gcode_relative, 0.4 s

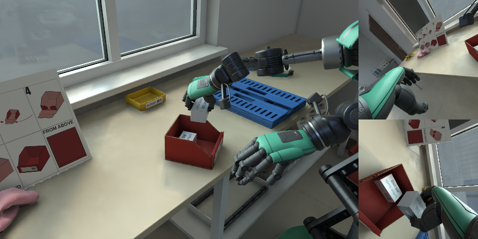R 577 -204 936, -18 -48 -86, 95 -30 -3, 36, tips 16 21 124, 21 72 125, 4 73 125, -12 70 122, -28 69 109. L 522 177 976, 30 -1 -95, -95 5 -31, 61, tips 15 -9 125, 21 -85 125, 4 -85 125, -13 -85 122, -28 -88 110. Base. Camera 729 656 1410, -8 -86 -51, -100 9 0

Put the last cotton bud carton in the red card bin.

T1 G91 G1 X9.0 Y45.9 Z-3.1 A-0.1 B-0.5 C-3.5 S21.4
T2 G91 G1 X0.0 Y0.0 Z0.0 A0.0 B0.0 C0.0 S61.5
